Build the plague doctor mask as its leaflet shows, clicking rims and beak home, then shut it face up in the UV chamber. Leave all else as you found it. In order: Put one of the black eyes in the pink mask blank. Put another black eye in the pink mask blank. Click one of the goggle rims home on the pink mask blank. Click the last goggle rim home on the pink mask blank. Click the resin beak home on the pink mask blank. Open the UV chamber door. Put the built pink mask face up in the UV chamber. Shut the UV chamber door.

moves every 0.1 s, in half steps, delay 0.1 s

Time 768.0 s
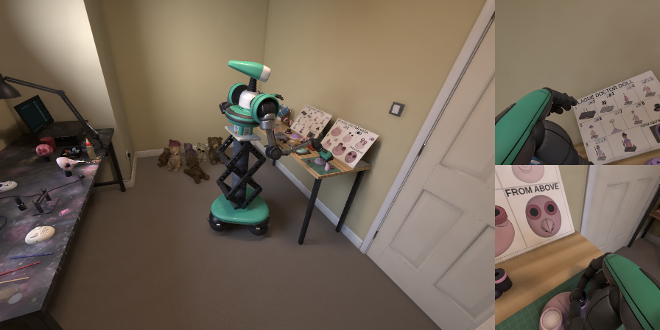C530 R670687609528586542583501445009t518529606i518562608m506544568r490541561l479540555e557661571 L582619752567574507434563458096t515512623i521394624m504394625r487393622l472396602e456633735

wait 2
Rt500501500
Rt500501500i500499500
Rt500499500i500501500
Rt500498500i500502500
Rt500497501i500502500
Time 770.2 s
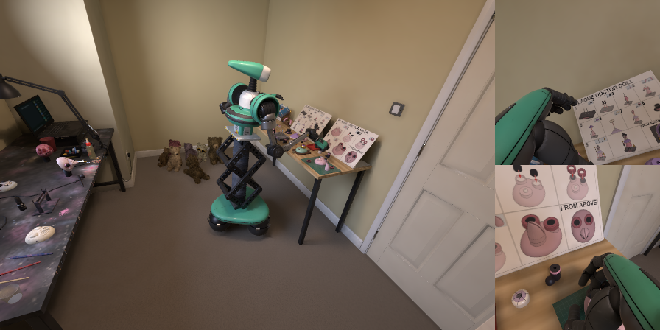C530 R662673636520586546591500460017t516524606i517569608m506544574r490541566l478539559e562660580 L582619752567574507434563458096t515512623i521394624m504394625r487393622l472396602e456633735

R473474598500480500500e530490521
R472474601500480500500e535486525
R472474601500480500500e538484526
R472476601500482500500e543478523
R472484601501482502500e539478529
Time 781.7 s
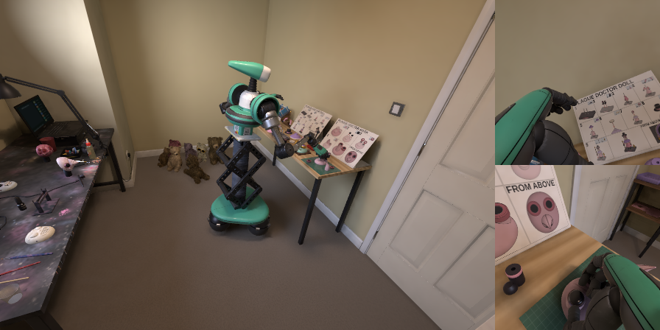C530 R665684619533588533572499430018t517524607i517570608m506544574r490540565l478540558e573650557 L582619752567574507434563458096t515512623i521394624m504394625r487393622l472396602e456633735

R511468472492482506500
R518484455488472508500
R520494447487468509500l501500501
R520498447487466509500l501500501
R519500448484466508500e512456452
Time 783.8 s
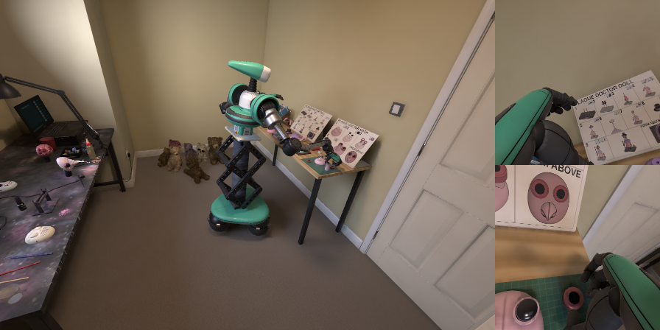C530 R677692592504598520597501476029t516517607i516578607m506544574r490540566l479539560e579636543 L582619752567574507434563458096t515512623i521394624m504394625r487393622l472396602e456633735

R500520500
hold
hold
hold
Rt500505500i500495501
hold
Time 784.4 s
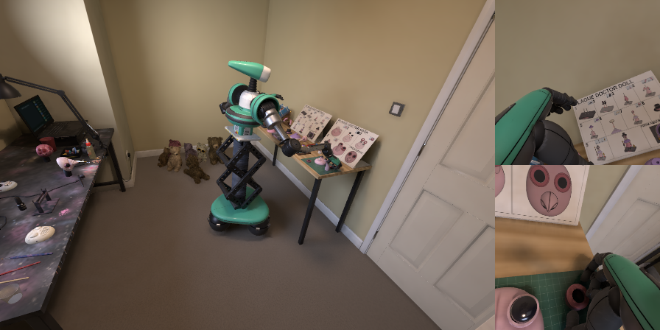C530 R678696592505598520597500476029t516516607i516578607m506544574r490540566l479539560e579637544 L582619752567574507434563458096t515512623i521394624m504394625r487393622l472396602e456633735

hold
Rt501503500i501495500
Ri501494500
hold
Ri500499500
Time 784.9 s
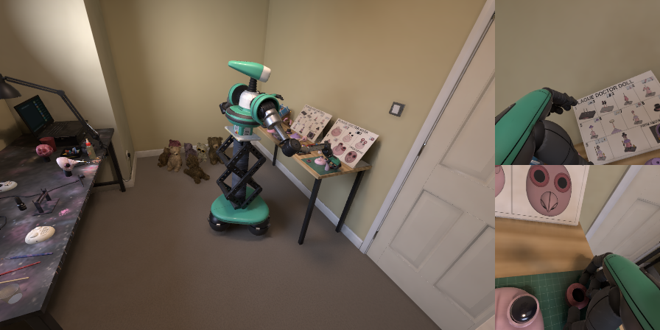C530 R678696592505598520597500476020t517522607i517570608m506544574r490540566l479539560e579637544 L582619752567574507434563458096t515512623i521394624m504394625r487393622l472396602e456633735

Rt499499499i500498498m500500499r500500499l500500499
Rt499501499i500497498m500500497r500500497l500500497
Rt500502499i501495499
Rt501503500m500500497r500500497
Rt501503499m500500497r500500497l501501498
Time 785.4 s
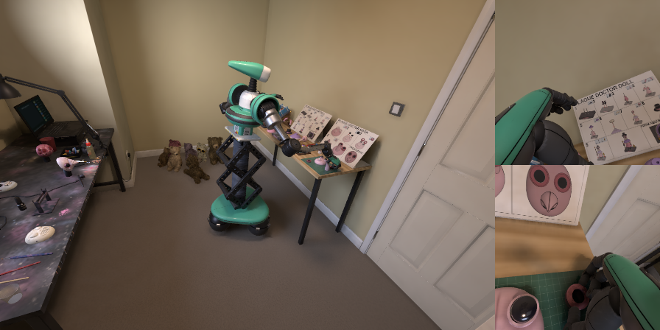C530 R678696592505598520597500476019t516522606i517568608m506544571r490540563l478539557e579637544 L582619752567574507434563458096t515512623i521394624m504394625r487393622l472396602e456633735

Rm500500497l501501498
Rt500502499m500500497r500501497l500501498
Ri500496498m500500497l500500498
R500488500
R498466501
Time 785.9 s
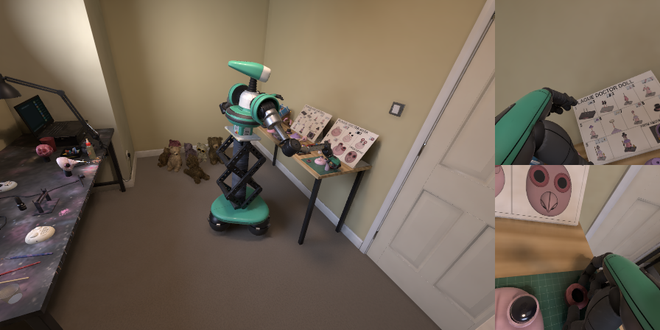C530 R678696592505598520597500476018t517523607i517568608m506544567r490541560l478540554e579637544 L582619752567574507434563458096t515512623i521394624m504394625r487393622l472396602e456633735

R493444513
R480430532e505480488
R471424553e508484494
R464422563
R461438569
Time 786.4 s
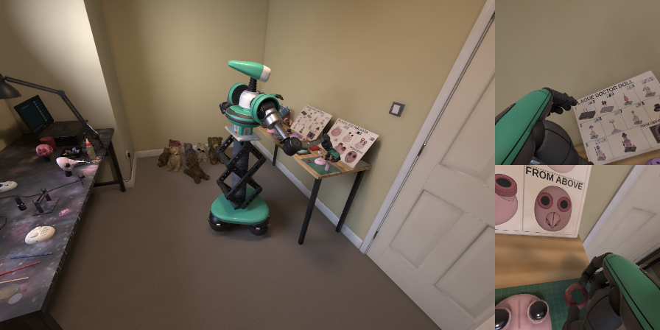C530 R672678601505598520597500476018t517523607i517568608m506544566r490541560l479540554e580633542 L582620752567574507434563458096t515512623i521394624m504394625r487393622l472396602e456633735

R460458572
R463486564
R472510547
R485518528
R493512513
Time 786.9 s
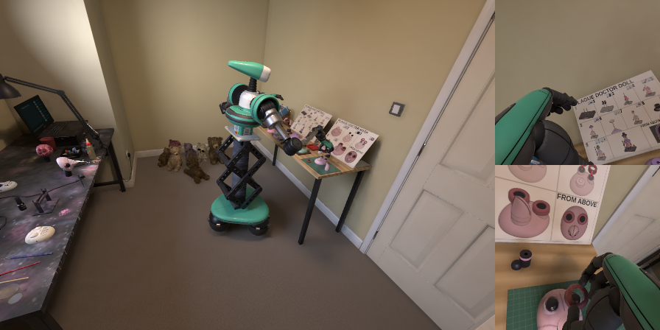C530 R664674615505598520597500476018t517523607i517568608m506544566r490541560l479540554e581637547 L582619752567574507434563458096t515512623i521394624m504394625r487393622l472396602e456633735

hold
hold
hold
R502520508
R506542517
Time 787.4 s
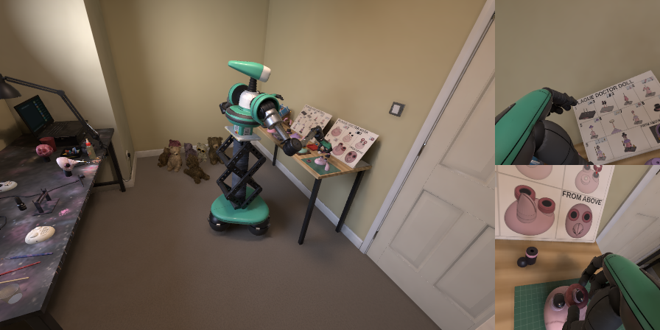C530 R664678617505598520597500476018t517523607i517568608m506544566r490541560l479540554e581638548 L582619752567574507434563458096t515512623i521394624m504394625r487393622l472396602e456633735

R505550518
R504542512
R500534504
R501524502
R500512500
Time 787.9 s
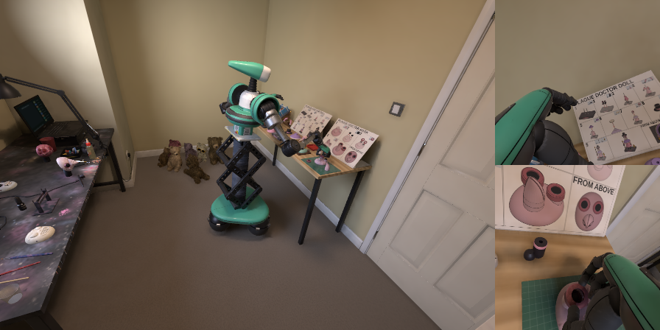C530 R665687619505598520597500476018t517523607i517568608m506544566r490541560l479540554e580642552 L582619752567574507434563458096t515512623i521394624m504394625r487393622l472396602e456633735

R500504500
hold
hold
Rt499501500i500498500
Rt500500501i500499500
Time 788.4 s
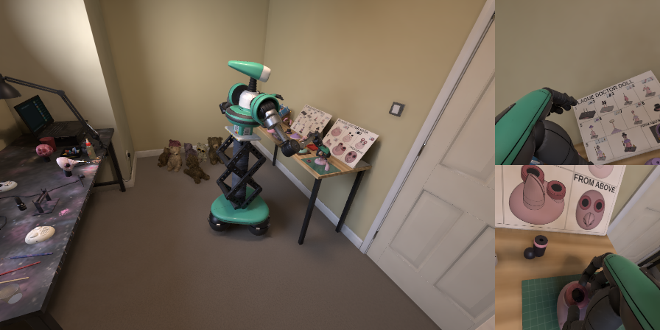C530 R665687619505598520597500476018t517523606i517569608m506544566r490541560l478540554e580642552 L582619752567574507434563458096t515512623i521394624m504394625r487393622l472396602e456633735

Rt500499500i500501500
Rt500498500i500502500
Rt500497500i500502499
Rt500496500i500503500
Rt499497500
Rt499500500i499503500m500500504r500500502l500500502
R500492500m500500506r500498503
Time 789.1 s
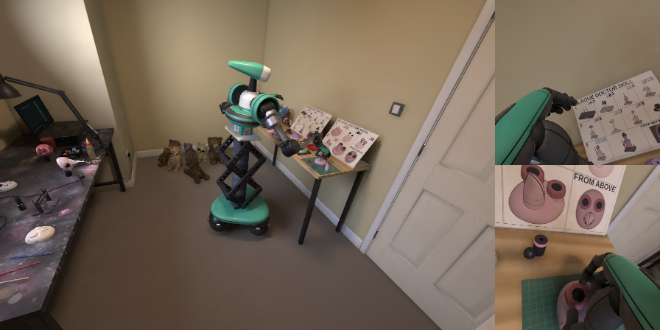C530 R665688619505598520597500476025t517519607i517573608m506544566r490541560l478540554e580642552 L582619752567574507434563458096t515512623i521394624m504394625r487393622l472396602e456633735

R498480501m500500506r500498503
R498476501m500500504r500499503l500500502
hold
Rm500500502l500500502
Rr500500502
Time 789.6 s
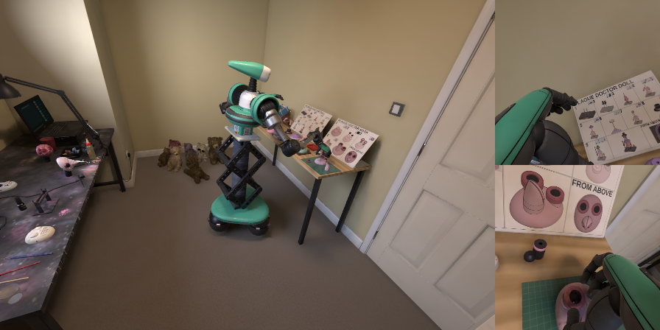C530 R665684619505598520597500476024t516520607i516574608m506544574r490539565l478540558e580641551 L582619752567574507434563458096t515512623i521394624m504394625r487393622l472396602e456633735

Rl500500501
Rt501505500i501495500r500501502l501499502
hold
Ri501495500
Rt500502500i500495500
Rt500502500i501495500
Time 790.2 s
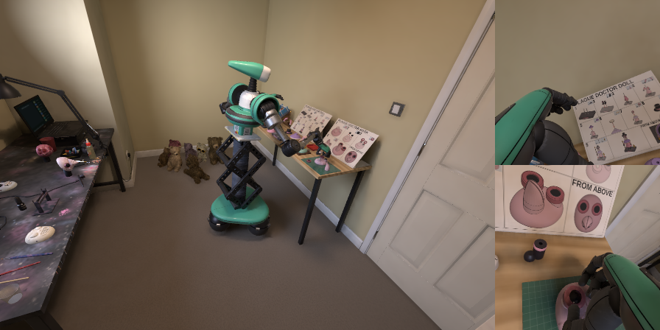C530 R664684619505598520597500476016t517525607i517569608m506544574r490540566l479539560e580641551 L582619752567574507434563458096t515512623i521394624m504394625r487393622l472396602e456633735

Ri500496500
Rt500503500
Rt500503500
Rt500502499i501496499m500500499r500500499
Ri500499500m500500501
Rt500502499i500497499m500500499
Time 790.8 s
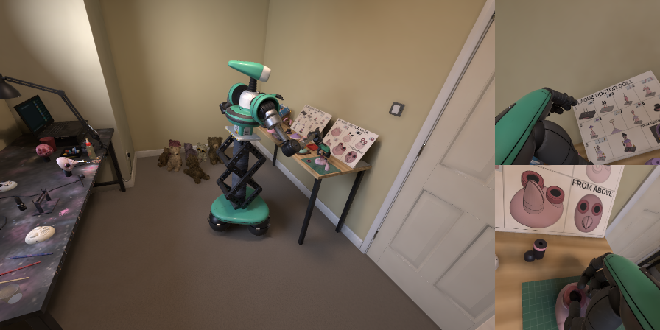C530 R664684619505598520597500476009t517530606i518563607m506543574r490540566l479539560e580641551 L582619752567574507434563458096t515512623i521394624m504394625r487393622l472396602e456633735

Rt500501500i499502500m500500501
Ri500501500
hold
R500502500t500499500
R500510500
R500516500
R499518498
R499522498e499500498
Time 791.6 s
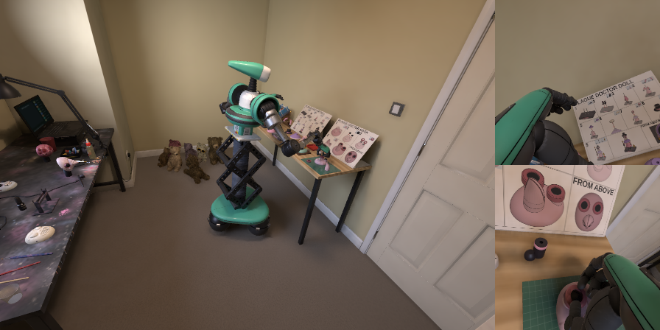C530 R665685619505598520597500476009t517529606i518564607m506543575r490540566l479539560e580642552 L582619752567574507434563458096t515512623i521394624m504394625r487393622l472396602e456633735

R499528498t500500501i499501501
R499530498i499501502
Rt500501501i500500501m500500499
R499528498t500503500i500497500m500500497r500500498l500500498
Rt501505499i501495499r500500497
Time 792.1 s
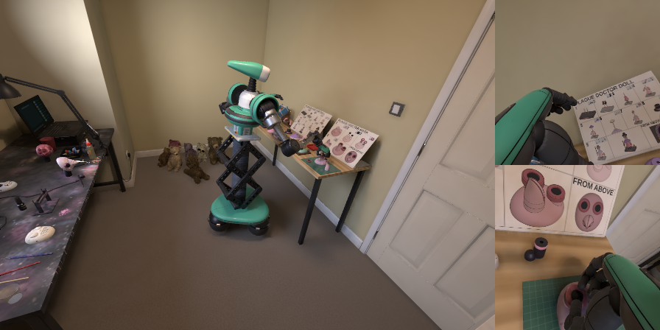C530 R665686619506598521597499476008t518531604i518564606m506543574r490540565l479539559e580641551 L582619752567574507434563458096t515512623i521394624m504394625r487393622l472396602e456633735

R499520498t500505500m500500497l501500497
R499506498m500500497r500500497
R499494498m500500497r500500497l501501498
R499488498t500501501i500499501m500500497l500500498
R500486500t500499501i500501501m500500497r500500497l500500498
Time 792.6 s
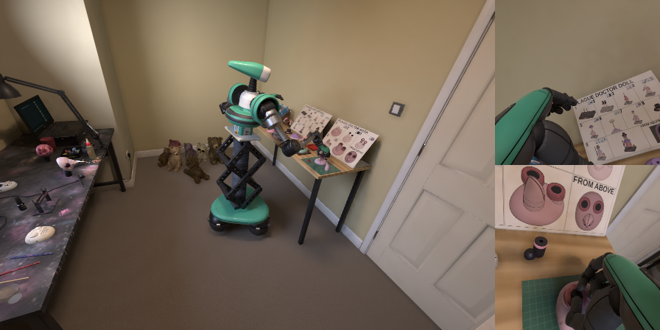C530 R665685619505598520597500476001t518535604i519560605m506543569r490540561l479540555e580641551 L583620752567574507434563458096t515512623i521394624m504394625r487393622l472396602e456633735

Rt500494502i499505502m500500506r500501504l500499504
Ri499505502m500500506
Rm500500506
Rr500500502
Rt499498500i499501500
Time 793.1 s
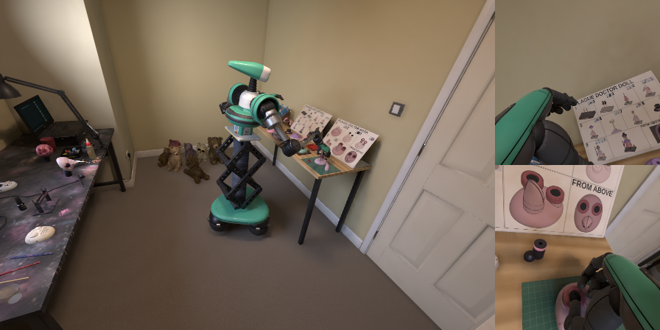C530 R665684619505598520597500476009t518530606i518565608m506543574r490541565l479539559e581641551 L582619752567574507434563458096t515512623i521394624m504394625r487393622l472396602e456633735

R495490498502502499500t499493501i499506500r500499501
R486476498504506498500t498488502i498512500
R468476494507514496500i499512500
R448488490512524492500t498493500
R435498486513530491500t499497499
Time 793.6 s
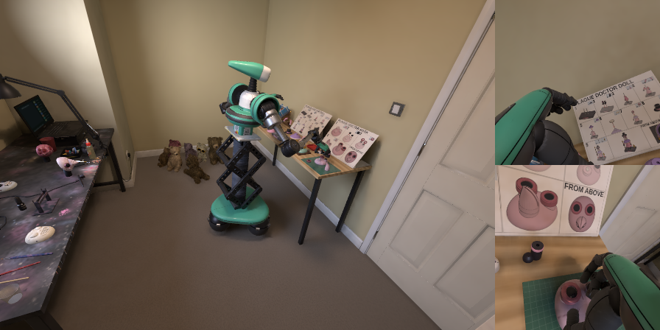C530 R659681618510596525594499466028t516518608i516577608m506543574r491540566l479539559e576641547 L582619752567574507434563458096t515512623i521394624m504394625r487393622l472396602e456633735

R430502486516532492500t500498499
R429502488516532492500
R429502488515532490500e449512479
R430502490515530490500
R434502488516530492500
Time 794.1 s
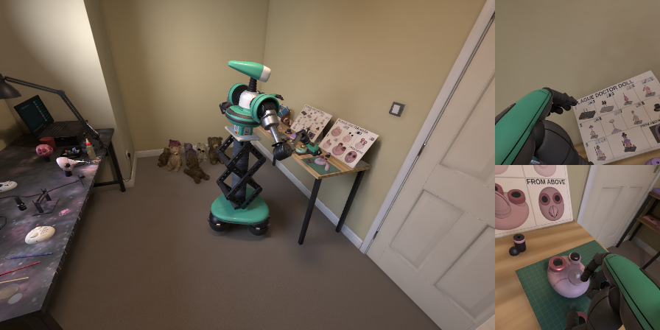C530 R641680615526590534581498442030t516516607i516578608m506543574r491540566l479539559e563645541 L582619752567574507434563458096t515512623i521394624m504394625r487393622l472396602e456633735

R444502490513526494500
R459502494509518496500
R477502498505510497500
hold
hold
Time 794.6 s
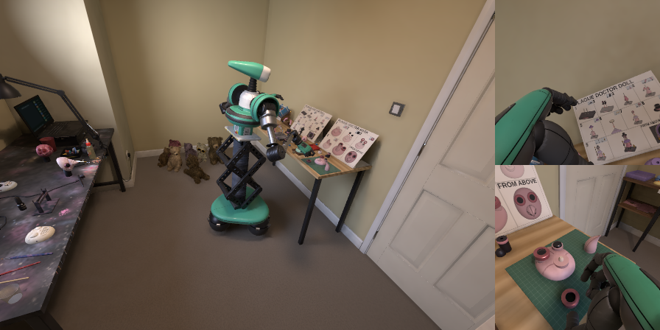C530 R632680614535586536572500431030t516516607i516578608m506543574r491540566l479539559e555647540 L582619752567574507434563458096t515512623i521394624m504394625r487393622l472396602e456633735

R500500500
hold
R508512498
R520532499
R529550499e507506510
R530558498e508508512
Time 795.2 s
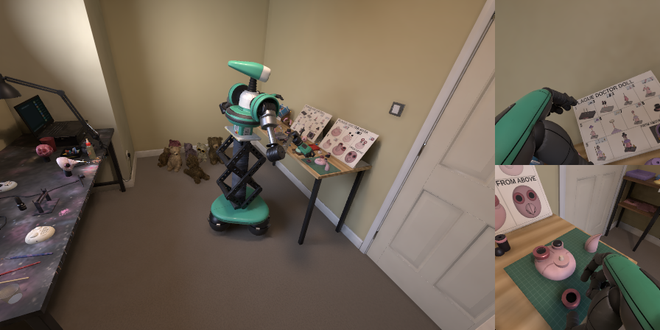C530 R636686614534587536572500431030t516516607i516578608m506543574r491540566l479539559e556648541 L582619752567574507434563458096t515512623i521394624m504394625r487393622l472396602e456633735

R523554497e504508512
R509542500e498508510
R502524499
hold
hold
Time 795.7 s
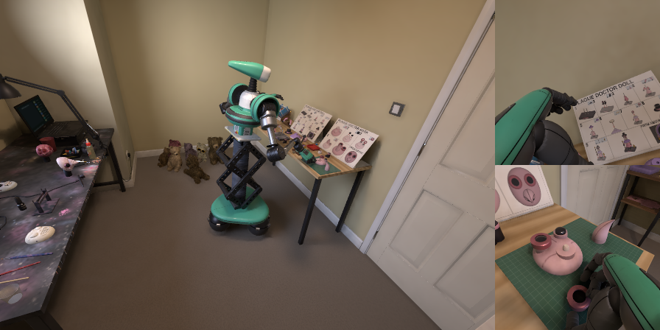C530 R639696614534587536572500431030t516516607i516578608m506543574r491540566l479539559e556649543 L582619752567574507434563458096t515512623i521394624m504394625r487393622l472396602e456633735

hold
Rt500501500i500499500
Rt501505500i500495500
hold
Rt501505500i501495500
Rt500503499i500495500
Ri501495500
